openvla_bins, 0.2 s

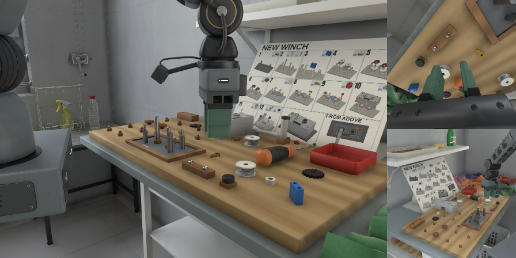R 41 -3 520, 0 97 24, -11 -24 96, 31. Camera 219, 0 -97 -24

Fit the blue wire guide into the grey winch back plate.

152 140 101 128 133 129 90
